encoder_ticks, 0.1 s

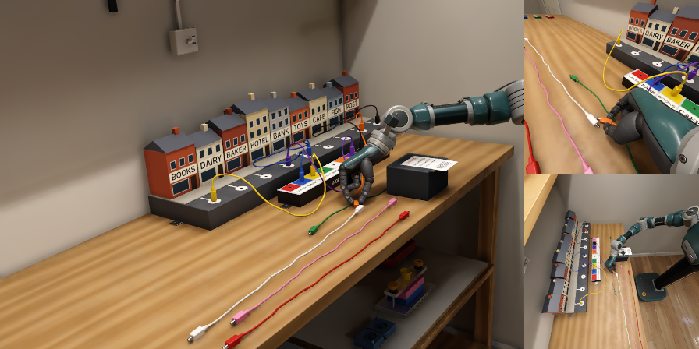R joints 46 35 -61 85 80 -47 9, 554 2 14, -27 43 -86, 84 54 0, 0, tips 16 36 123, 16 58 125, 7 45 63, -10 43 56, -22 41 51. Torso joints 692. Base. Camera -160 1148 550, 62 -71 -32, -77 -64 -8
2574,2448,1356,3018,2964,1519,2147,0,16,36,123,16,58,125,7,45,63,-10,43,56,-22,41,51,692,0,0,2048

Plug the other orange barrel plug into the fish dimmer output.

2586,2464,1349,3061,2921,1507,2200,0,19,61,113,21,34,114,7,45,63,-11,43,55,-21,41,51,692,0,0,2048
